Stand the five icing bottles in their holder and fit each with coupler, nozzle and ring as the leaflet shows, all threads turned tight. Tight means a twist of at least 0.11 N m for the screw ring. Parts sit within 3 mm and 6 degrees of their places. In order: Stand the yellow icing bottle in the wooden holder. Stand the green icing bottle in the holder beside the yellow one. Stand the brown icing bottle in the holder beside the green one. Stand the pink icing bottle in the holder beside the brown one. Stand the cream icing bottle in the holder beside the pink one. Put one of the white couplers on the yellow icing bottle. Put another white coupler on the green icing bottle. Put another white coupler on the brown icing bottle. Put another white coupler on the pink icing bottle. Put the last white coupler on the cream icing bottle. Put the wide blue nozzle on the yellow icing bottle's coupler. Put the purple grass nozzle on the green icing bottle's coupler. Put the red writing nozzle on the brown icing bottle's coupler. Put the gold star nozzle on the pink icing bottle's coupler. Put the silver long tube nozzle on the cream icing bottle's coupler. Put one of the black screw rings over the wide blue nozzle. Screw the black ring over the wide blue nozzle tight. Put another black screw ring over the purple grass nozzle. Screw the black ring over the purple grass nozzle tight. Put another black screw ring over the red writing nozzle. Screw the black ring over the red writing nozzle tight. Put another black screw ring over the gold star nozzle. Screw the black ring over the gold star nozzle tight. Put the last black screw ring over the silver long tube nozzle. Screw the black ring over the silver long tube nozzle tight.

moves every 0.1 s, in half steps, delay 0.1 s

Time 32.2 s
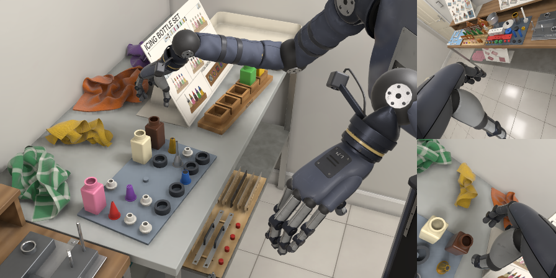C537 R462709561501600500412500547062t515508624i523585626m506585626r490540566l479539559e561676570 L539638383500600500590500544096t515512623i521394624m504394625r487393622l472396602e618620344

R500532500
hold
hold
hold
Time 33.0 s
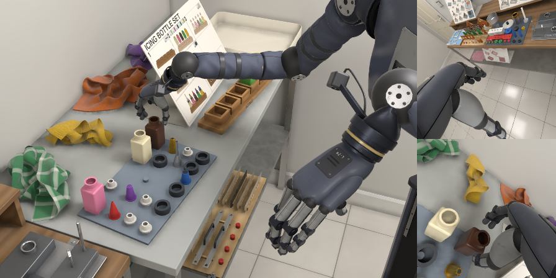C537 R462722561500600500411500545054t515512624i523582626m506580626r490540566l479539559e563679568 L539638383500600500590500544096t515512623i521394624m504394625r487393622l472396602e618620344

R500528500t500504500i500495500m500494500
R500516500t500504500i500495500m500494500
R500508500t500504500i500495500m500494500
Rt500504500i500494500m500494500
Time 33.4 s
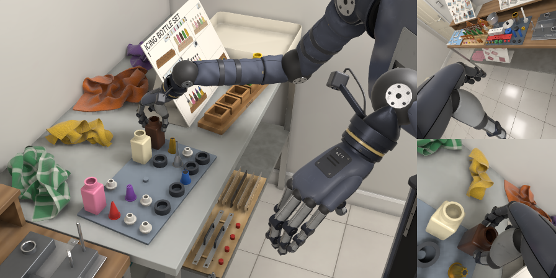C537 R462726561500600500411500545044t515517624i523576626m506574626r490540566l479539559e563680566 L539638383500600500590500544096t515512623i521394624m504394625r487393622l472396602e618620344

Rt500499500i500494500m500499500
Ri500494500
R503496499t500505499i500498499m500496498
R505480503t501514498i500496499m500493498r500500498l500500498
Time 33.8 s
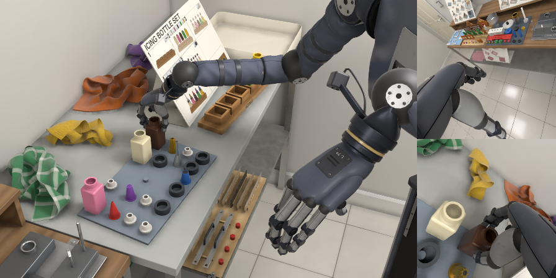C537 R462726561500600500411500545042t515515624i523572626m506572626r490540566l479539559e563680566 L539638383500600500590500544096t515512623i521394624m504394625r487393622l472396602e618620344

R509460508t501520496i499494498m500491497r500500497
R523442524i499493499l501500497
R542436542t501519496i499491498m499490497r500500497
R559444557t501518497r500500497l501501497e553476554
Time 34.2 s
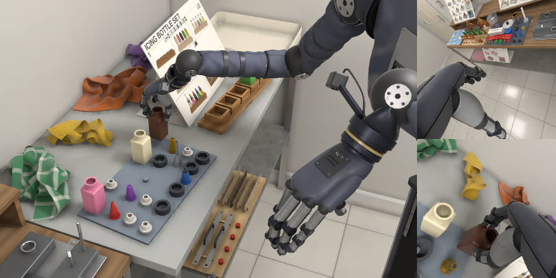C537 R467716566500600500411500545039t515519624i523572626m507572625r490540563l479539556e568677572 L539638382500600500590500544096t515512623i521394624m504394625r487393622l472396602e618620344

R568458565e564476552
R573474569r500500497l500500498e574482541
R573482569500502500500l500500498e577484531
R574486570r500501497l500500498
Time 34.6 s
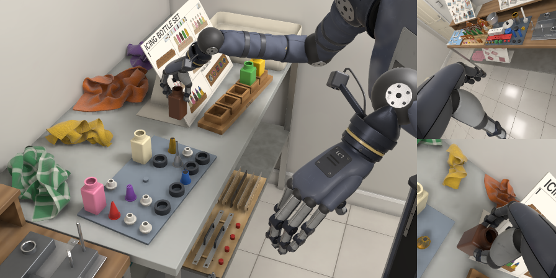C537 R483709580500600500411500546039t515518624i523572625m506571625r490540560l479540554e584673582 L539637383500600500590500544096t515512623i521394624m504394625r487393622l472396602e618620344

R573486571
R575488572
R573488571500502500500r499501498l500501499
R575490572
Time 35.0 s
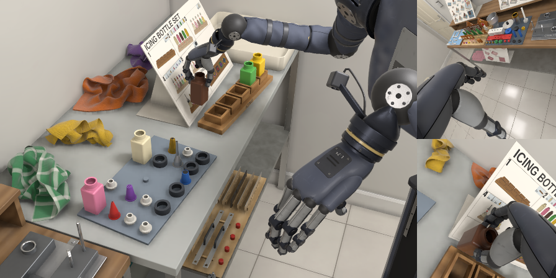C537 R499707596499600500411500546039t515518624i523572625m506571625r490541557l479540552e601669584 L539637383500600500590500544096t515512623i521394624m504394625r487393622l472396602e618620344

R573490571
R574492570501502498500
R574496570r500502499l500501499
R573506569
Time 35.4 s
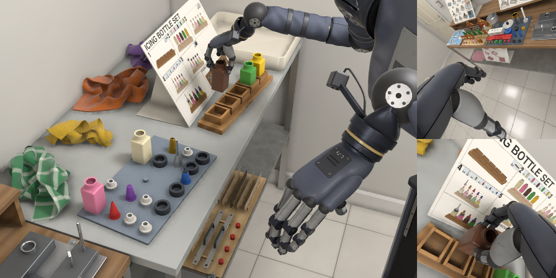C537 R515705611500600500412500547039t515518624i523572625m506571625r490542556l478541551e615664584 L539638383500600500590500544096t515512623i521394624m504394625r487393622l472396602e618620344

R566516564e545488488
R547526546e524512477
R526532526e508520476
R511522509e500512488
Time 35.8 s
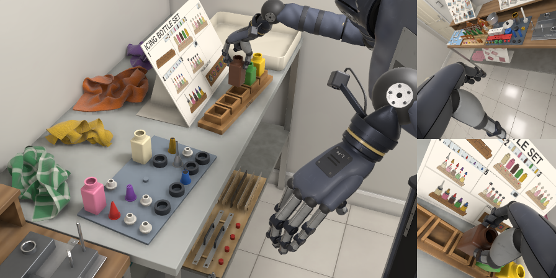C537 R526710622500600500412500547039t515518624i523572625m506571625r490543556l478542551e621665581 L539637383500600500590500544096t515512623i521394624m504394625r487393622l472396602e618620344

R502508501e501502498
hold
hold
hold
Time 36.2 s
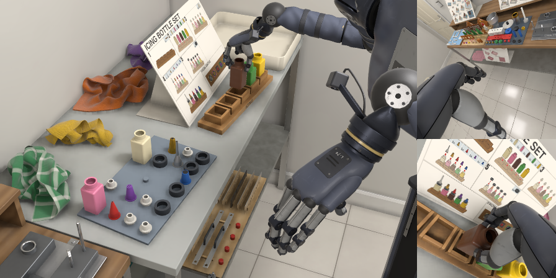C537 R526711622500600500412500547039t515518624i523572625m506571625r490543556l478542551e621665580 L539638383500600500590500544096t515512623i521394624m504394625r487393622l472396602e618620344

hold
R498512499501500498500
R498524499502500497500
R498530499t500518496
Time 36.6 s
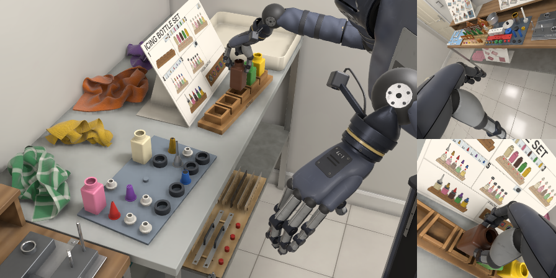C537 R526714622501600501412501547039t515518624i523572625m506571625r490543556l478542551e621666580 L539638383500600500590500544096t515512623i521394624m504394625r487393622l472396602e618620344

R500530500501498498500
R500528500
R501526498
R501522498
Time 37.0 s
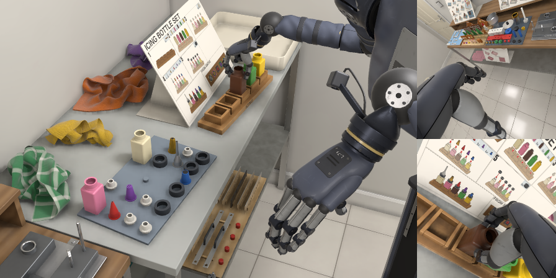C537 R526721622502600501411501547039t515518624i523572625m506571625r490543556l478542551e620667579 L539637383500600500590500544096t515512623i521394624m504394625r487393622l472396602e618620344

R500516500
R500510500
R500506500
hold
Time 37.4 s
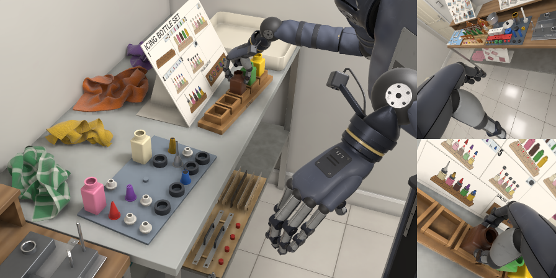C537 R526723622502600502412501547039t515518624i523572625m506571625r490543556l478542551e619668578 L539637383500600500590500544096t515512623i521394624m504394625r487393622l472396602e618620344

hold
R500500500t500509499i500496499m500495499
R500498500t501500500i500500501m500499500
Rt500498500i500502500m500501500
Rt500498500i500503500m500503500
Rt500497500i500504500m500504500
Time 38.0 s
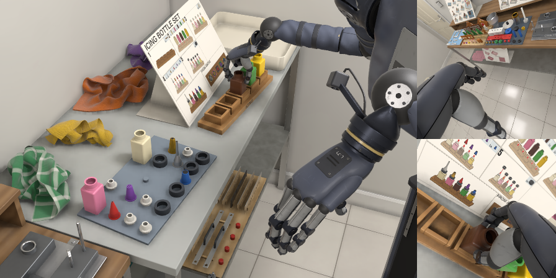C537 R526723622502600501412501547043t515515624i523574625m506573625r490543556l478542551e619668578 L539638383500600500590500544096t515512623i521394624m504394625r487393622l472396602e618620344

Rt500493500i500508500m500510500r500499502l500499501
R500498500t500492500i500510500m500511500r500496504l501498505
R500494500t500495500r500499505l500499504
R498476499r500499503l501498504
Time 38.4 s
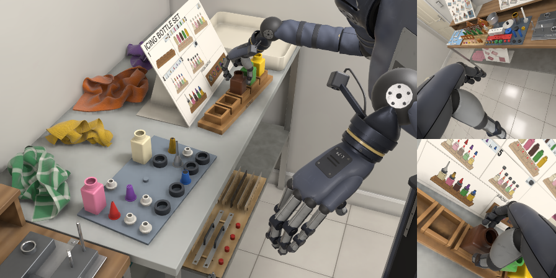C537 R526723622502600501412501547061t515508624i523583626m506584625r490540559l478540554e619668578 L539638383500600500590500544096t515512623i521394624m504394625r487393622l472396602e618620344

R496452495r500501505l500499504
R491428488i500501500l501499504
R483412478
R473414464r500500502
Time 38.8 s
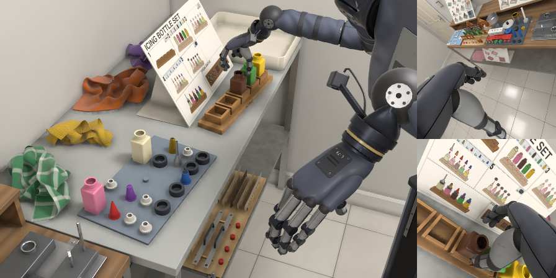C537 R524708619502600502412501547062t515508624i523585626m506585625r490541564l479539559e620665581 L539637383500600500590500544096t515512623i521394624m504394625r487393622l472396602e618620344

R462428451l500500501
R451446434r500499501
R443460425r500499501
R437476419
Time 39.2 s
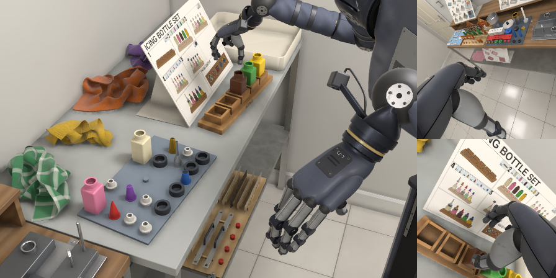C537 R514696606502600502412501547062t515508624i523585626m506585625r490541565l478539559e612665585 L539637383500600500590500544096t515512623i521394624m504394625r487393622l472396602e618620344

R435488415499500502500
R435494415
R437496416
R435496415
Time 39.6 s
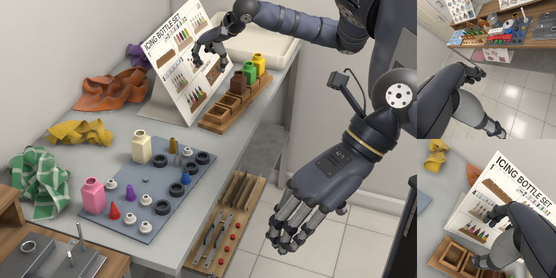C537 R500694588501600501412500547062t515508624i523585626m506585625r490540566l478539559e598668586 L539637383500600500590500544096t515512623i521394624m504394625r487393622l472396602e618620344

R435494415e418502503
R435494415
R437496416
R435496415499498502500
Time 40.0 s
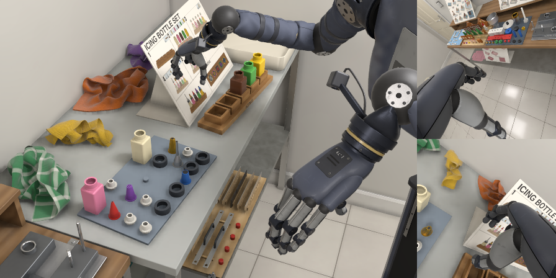C537 R485693569501600502412501547062t515508624i523585626m506585625r490540566l478539559e579669585 L539637383500600500590500544096t515512623i521394624m504394625r487393622l472396602e618620344

R435494415
R437494416
R438496414
R436496413
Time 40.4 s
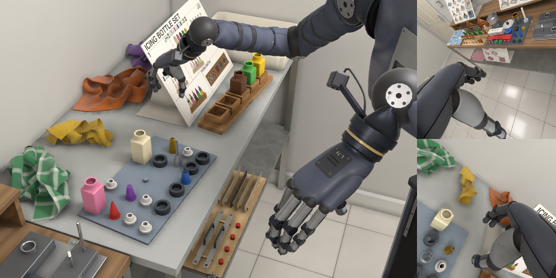C537 R471692551501600502411500546062t515508624i523585626m506585625r490540566l478539559e559669578 L539638383500600500590500544096t515512623i521394624m504394625r487393622l472396602e618620344

R436494413497498501500
R435494415
R435496415
R438496414
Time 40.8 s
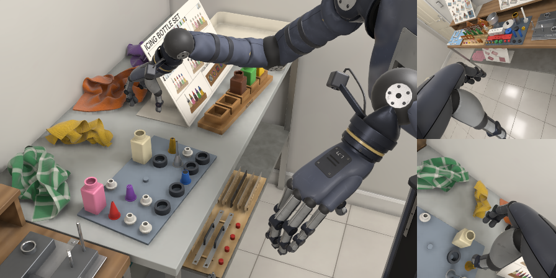C537 R457691532501600501411501545062t515508624i523585626m506585625r490540566l478539559e542670563 L539637383500600500590500544096t515512623i521394624m504394625r487393622l472396602e618620344

R438494414
R438496414
R438500414
R437508416
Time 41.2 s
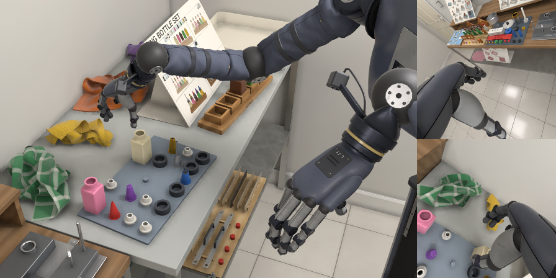C537 R443690514501600501411501545062t515508624i523585626m506585625r490540566l478539559e529667544 L539638383500600500590500544096t515512623i521394624m504394625r487393622l472396602e618620344

R439520420498500503500
R447538430
R458556443
R469576459
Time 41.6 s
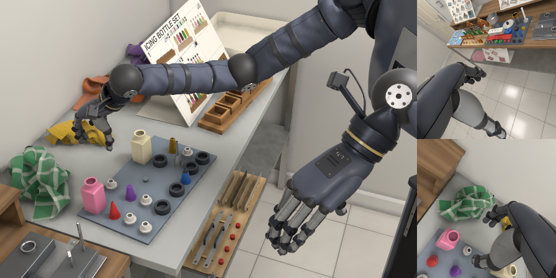C537 R431698498500600500411500545062t515508624i523585626m506585625r490540566l478539559e523662527 L539638382500600500590500544096t515512623i521394624m504394625r487393622l472396602e618620344

R480586471
R490576486
R498556496
R500530500
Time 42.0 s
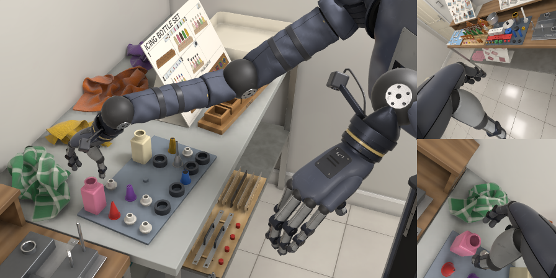C537 R428713494500600500411500545062t515508624i523585626m506585625r490540566l478539559e522662520 L539638383500600500590500544096t515512623i521394624m504394625r487393622l472396602e618620344

hold
hold
hold
R499524502t500505500i500495500m500495500
R499546502
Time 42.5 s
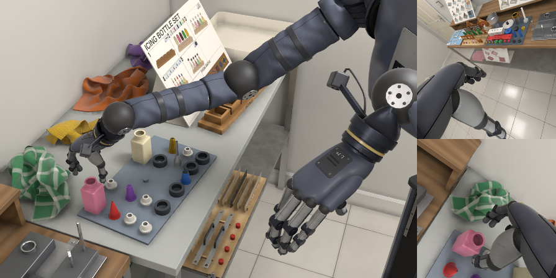C537 R428715494500600500411500545062t515508624i523585626m506585625r490540566l478539559e523662520 L539638383500600500590500544096t515512623i521394624m504394625r487393622l472396602e618620344

R500550500t500505500m500495500
R499540502t500504500i500495500m500495500
R499528502t500504500i500495500m500495500
R502518501t500504500i500495500m500495500
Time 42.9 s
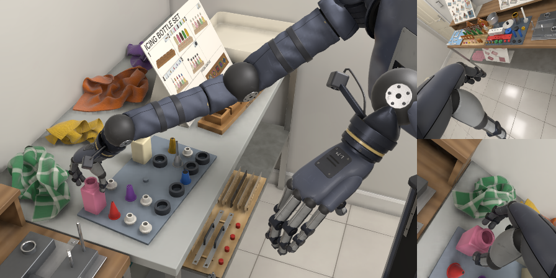C537 R428725494500600500411500545050t515514624i523579626m506578625r490540566l478539559e522662517 L539638383500600500590500544096t515512623i521394624m504394625r487393622l472396602e618620344

R503508499t500504500i500495500m500495500
Rt500504500i500495500m500495500
R500500500t500504500i500495500m500498500
Ri500498499m500498499
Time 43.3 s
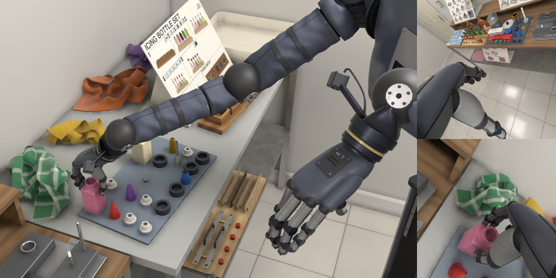C537 R428726494500600500411500545042t515517625i524574626m506574626r490540566l478539559e523662516 L539638383500600500590500544096t515512623i521394624m504394625r487393622l472396602e618620344

R500496500t501511498i500496499m500496498r500500498l501501498
R502478501t502517497i499493499m500493498r500500497
R503452507t502518497i499492499m500492498l501500497
R513426517t501518496i499490498m500490497r500500497l500500497e504512550
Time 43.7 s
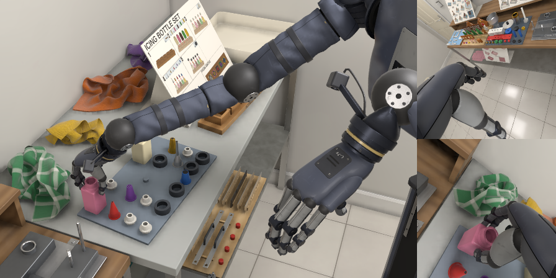C537 R428723494500600500411500545039t515519624i524573626m506573625r490540564l479540558e523663519 L539638382500600500590500544096t515512623i521394624m504394625r487393622l472396602e618620344

R523410531r500500497
R539416550i499490498l500500498
R552430568r500500497l501501498
R562452578
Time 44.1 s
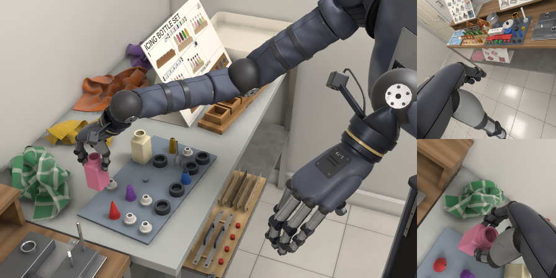C537 R434706502499600500411499545039t515519624i524572625m506573625r490540561l479540555e528667535 L539638383500600500590500544096t515512623i521394624m504394625r487393622l472396602e618620344

R566470583501502498500m500491498r500501497l500501498
R568484587
R569490590
R569494590r500501498l500501498e559502595
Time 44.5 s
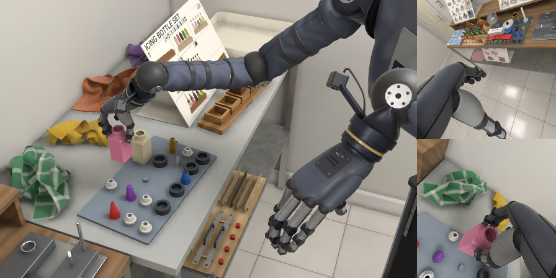C537 R449700520500600500411500546039t515519624i524572625m507573625r490541558l479541553e539672554 L539638383500600500590500544096t515512623i521394624m504394625r487393622l472396602e618620344

R569494590500502500500
R569494590
R570494588499502497500r499502499
R568492587
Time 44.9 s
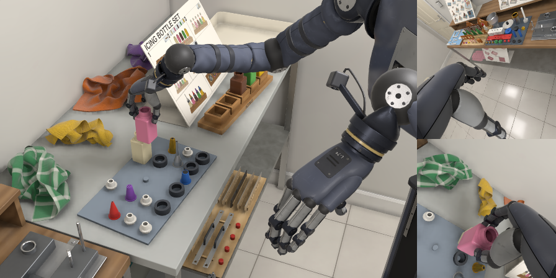C537 R464699539499600500412499547039t515519624i524572625m507573625r490542556l478542551e554670574 L539638383500600500590500544096t515512623i521394624m504394625r487393622l472396602e618620344

R568492587500502500500
R568494587
R568494587501502498500
R568494587
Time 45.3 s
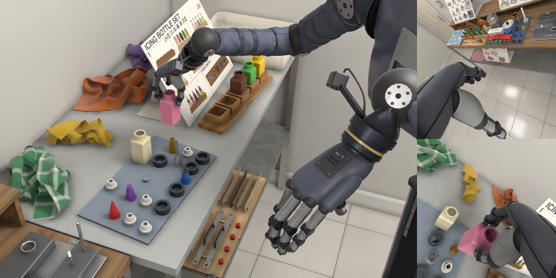C537 R479698558500600499412500548039t515519624i524572625m507573625r490543556l478542551e573666586 L539638383500600500590500544096t515512623i521394624m504394625r487393622l472396602e618620344

R568494587501502498500e594484527
R568492587e593484520
R568492587500502500500e594488511
R570496588e592488503
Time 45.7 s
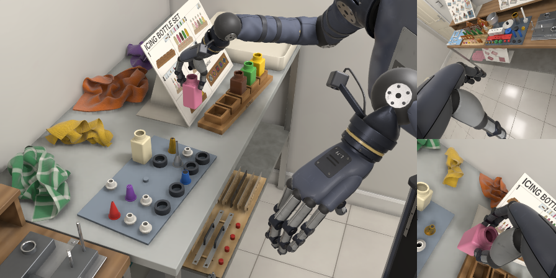C537 R494697577500600499413501549039t515519624i524572625m507573625r490543556l478542551e594664590 L539638383500600500590500544096t515512623i521394624m504394625r487393622l472396602e618620344

R570498588502502501500e586484497
R568506587e583484491
R566518583501502498500e573484489
R557538571e559490485
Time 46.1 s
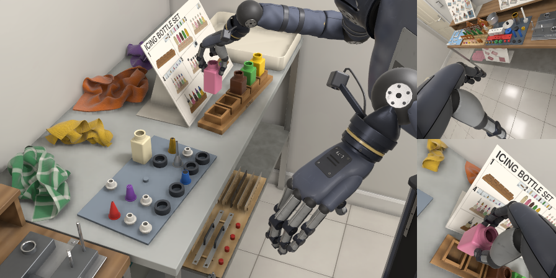C537 R509698596500600500413500550039t515519624i524572625m507573625r490543556l478542551e612660589 L539637383500600500590500544096t515512623i521394624m504394625r487393622l472396602e618620344

R545554556e544498482
R527558536e527508484
R512550515e511512486
R503530502e503508492
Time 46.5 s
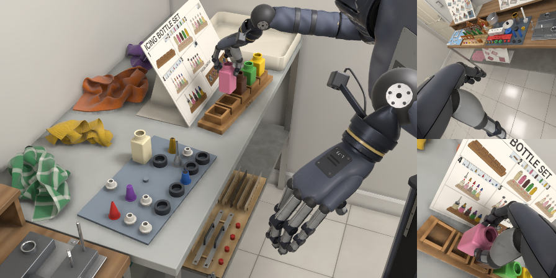C537 R517709607500600500414500550039t515519624i524572625m507573625r490543556l478542551e618661585 L539638383500600500590500544096t515512623i521394624m504394625r487393622l472396602e618620344

hold
hold
hold
R500498500
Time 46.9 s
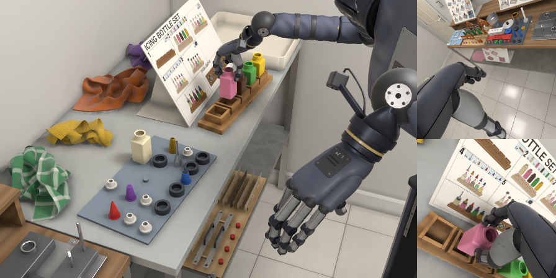C537 R518711607500600500414500550039t515519624i524572625m507573625r490543556l478542551e619661585 L539638383500600500590500544096t515512623i521394624m504394625r487393622l472396602e618620344

R500500500
R499512502
R499524502500502500500
R500528500
R500530500
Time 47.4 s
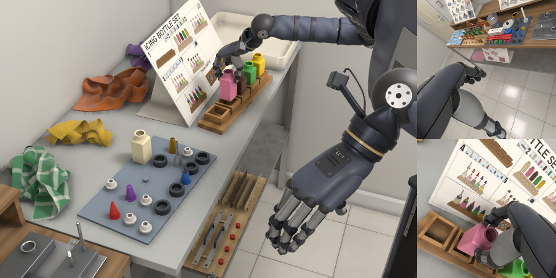C537 R517715607500600500414500551039t515519624i524572625m507573625r490543556l478542551e618663584 L539638383500600500590500544096t515512623i521394624m504394625r487393622l472396602e618620344

R502530501
R501526498
R501520498
R500516500
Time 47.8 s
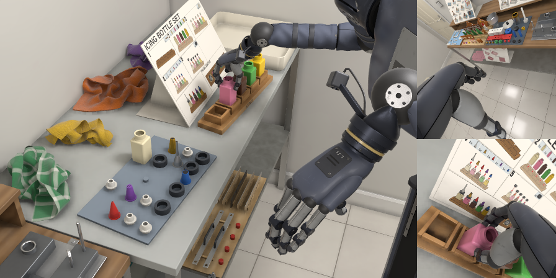C537 R517721607500600500414500551039t515519624i524572625m507573625r490543556l478542551e617665582 L539637383500600500590500544096t515512623i521394624m504394625r487393622l472396602e618620344

R502510501
R500506500
hold
hold
